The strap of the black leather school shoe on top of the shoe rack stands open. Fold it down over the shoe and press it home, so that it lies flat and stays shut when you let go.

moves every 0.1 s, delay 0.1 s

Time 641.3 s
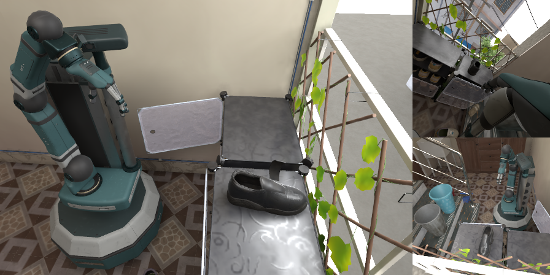C543 R429613403500600500590500456096t515488623i521606624m504606625e350630437

hold
Rt507504501i500503499m500501500
Rt537527501i501509496m500509499
Rt558557487i503525486m500522495
Rt550582466i505530479m500539482
Rt510587453i504527478m500535479
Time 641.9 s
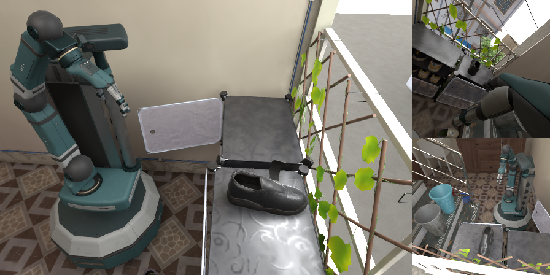C543 R429613403500600500590500456089t552512624i522615620m504617624e350630437

Rt485562464i503516485
Ri501506494
Rt489510495i499500500m501500500
Rt495494506i493474519m500478515
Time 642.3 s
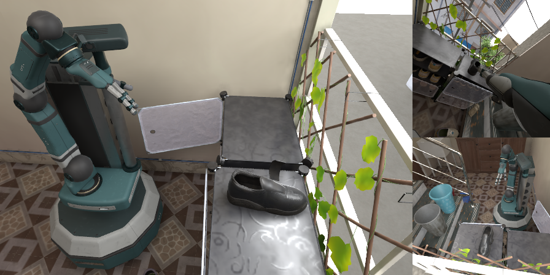C543 R429613403500600500590500456032t564599577i526641601m504651604e350630437

Rt492479512i491442527m500425517
Rt482465511i493422518m501400482
Rt471457500i497441505m502422455
Rt473465493m502467456
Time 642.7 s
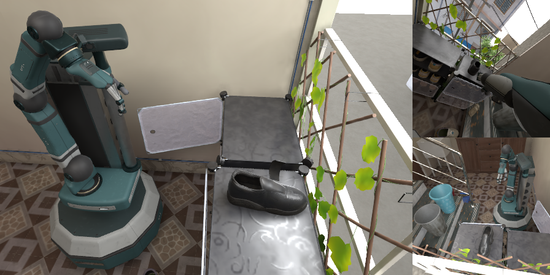C543 R429613403500600500590500456000t550582588i517585629m504576619e350630437

Ri501489498
Rt491490497i500497499m500499494
Rt497497498i500497499m500500498
R500498500t498498499i500496499
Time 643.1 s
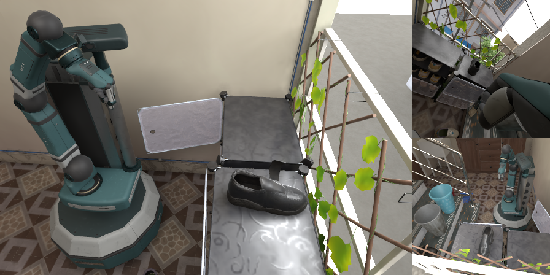C543 R429613403500600500590500456000t524547582i517554626m506543576e350630437

R500493500t498498499i500497499e500493500
R500486500i500497499e499485500
R500478500e500479500
R500473500e504477498
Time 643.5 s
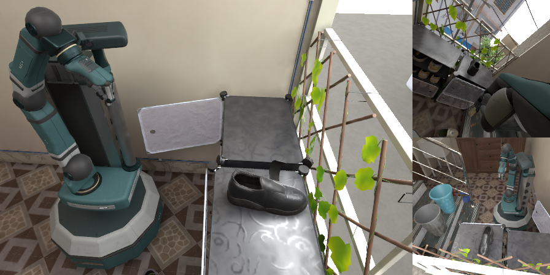C543 R429610403500600500590500456000t522545581i517548625m506544575e350627437

R500473500e504477498
R500477500e501478499
R500479500e499479500
R500479500e499479500
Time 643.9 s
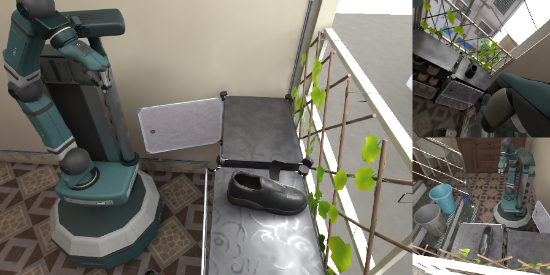C543 R429600403500600500590500456000t522544581i517548624m506544575e351618437

R500478500e501478500
R500478500e500478500
R500479500e499478500
R500479500e499478501
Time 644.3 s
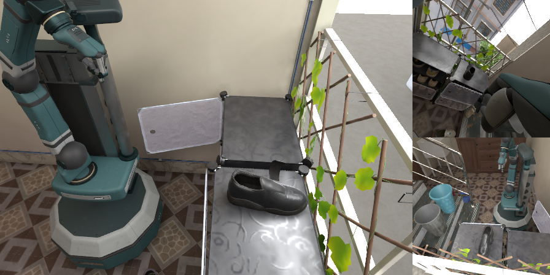C543 R429591403500600500590500456000t522544581i517548624m506544575e351609436

R500478500e499478500
R500481500e497478502
R500487500e494482503
hold
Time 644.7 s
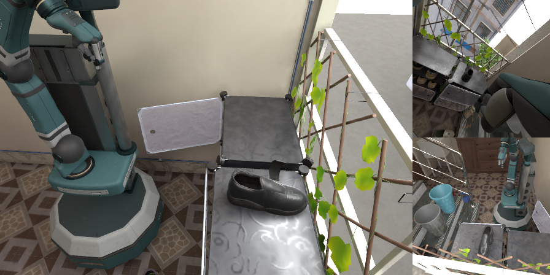C543 R429582403500600500590500456000t522544581i517548624m506544575e351600437

hold
hold
hold
hold
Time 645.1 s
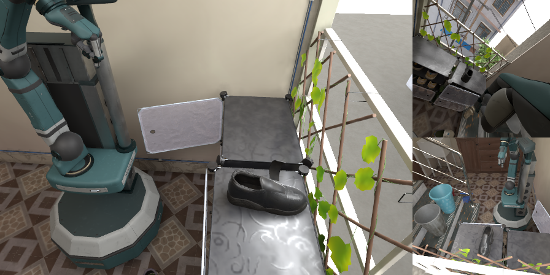C543 R429581403500600500590500456000t522544581i517548624m506544575e350598437

R508502499500499500500
R518505498500497500500
R532508496499495500500
R541511496498494499500
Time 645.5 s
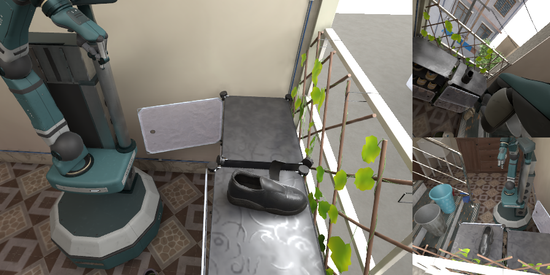C543 R433582403500600500591500458000t522544581i517548624m506544575e351597436

R549514496497492498500
R552516496497491498500
R554516496496491497500
R554517497495491497500
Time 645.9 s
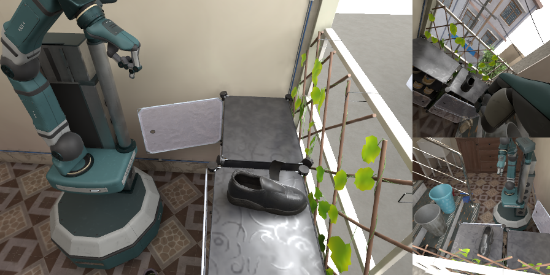C543 R453588400502600496595497469000t522544581i517548624m506544575e360596432

R552518497494490496500
R553519497493489496500
R553520497492490495500
R552520497492490495500
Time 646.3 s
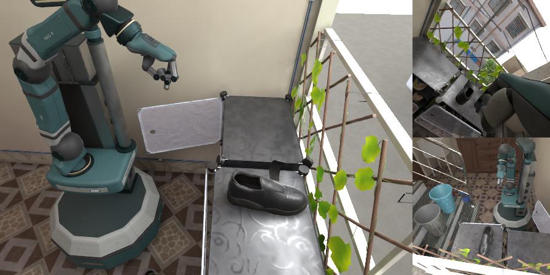C543 R475595398507599487598491483000t522544581i517548624m506544575e371596428

R551521497491490495500
R552521497491490495500
R551522497491490495500
R551522496491491494500
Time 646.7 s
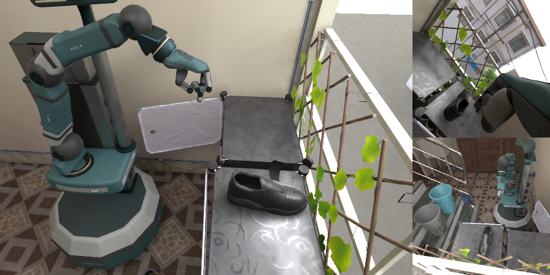C543 R497604396515596477599484498000t522544581i517548624m506544575e382598425

R551523496491491494500
R550524497491492495500
R550525497491492495500
R549525497491493495500
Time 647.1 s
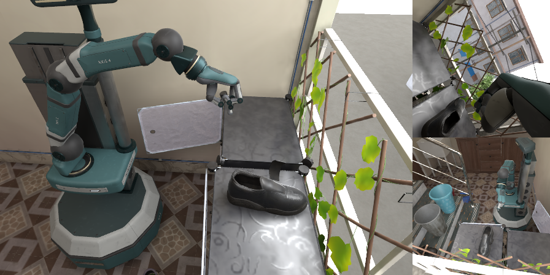C543 R518614393524592468597479513000t521544581i517548624m506544575e395602423

R549526496492494495500
R549528496493495496500
R548530496494495497500
R546530497495496497500
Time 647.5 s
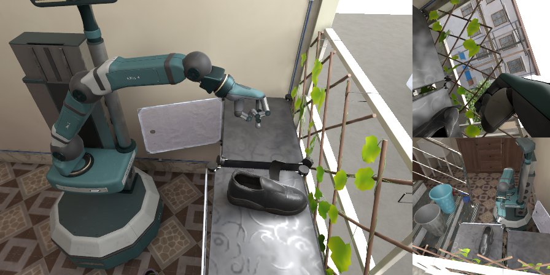C543 R538625391531586461594476523000t521544581i517548624m506544575e410609420

R540529497496497497500
R533527497
R523520497499499498500
R515515498
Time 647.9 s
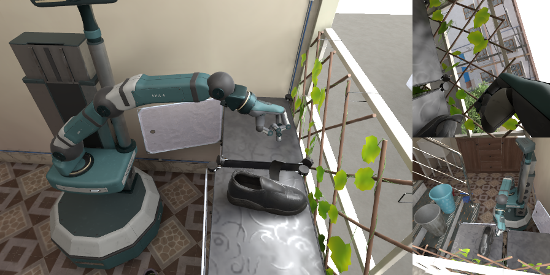C543 R554636390534584458593476527000t521544581i517548624m506544575e425621418

R508508500
R505506500
hold
hold
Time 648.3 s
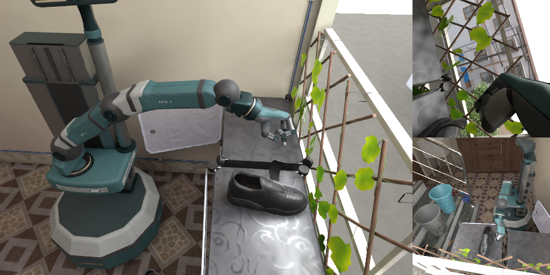C543 R557640389535583458593475528000t521544581i517548624m506544575e429626417

hold
hold
R498509501
R497519502
R495528503
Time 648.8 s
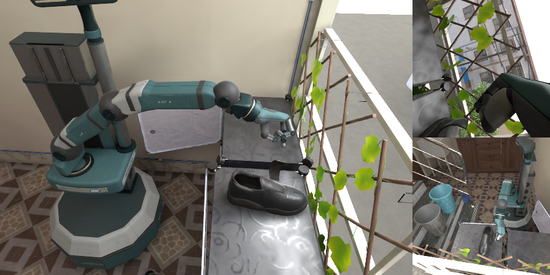C543 R557642389536583458593474528000t521544581i517548624m506544575e428625417

R494531502
R493531499
R494527495
R496516490500501501500
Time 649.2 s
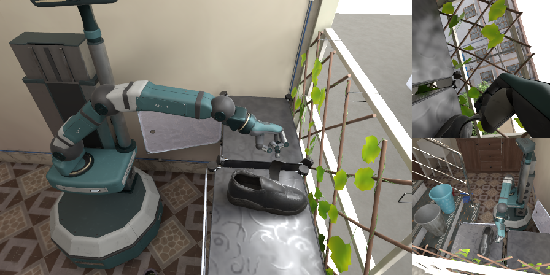C543 R554655390536583458593474528000t521544581i517548624m506544575e423620418

R497506485500502501500
R499497483501503500500
R500491483503504499500
R500490483507507498500
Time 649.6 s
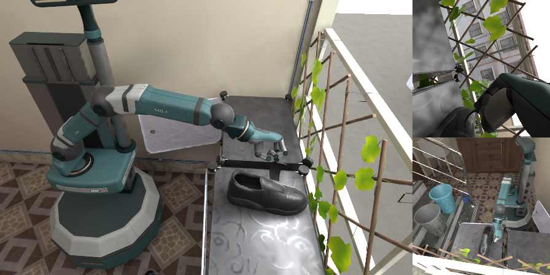C543 R553656384534584457594475524000t521544581i517548624m506544575e423620417

R499492481512510497500
R499495481514512496500
R498497481514512496500
R497500481514512496500
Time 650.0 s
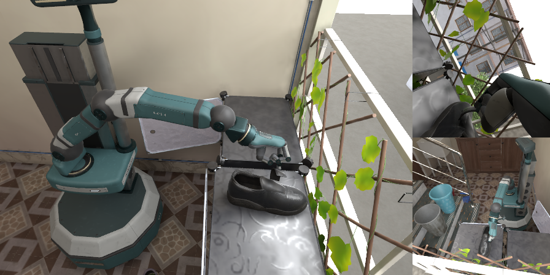C543 R553654377532589466595468506000t521544581i517548624m506544575e424621414

R497502482515513496500
R497505482515513495500
R496507484514512495500
R496508487512510496500
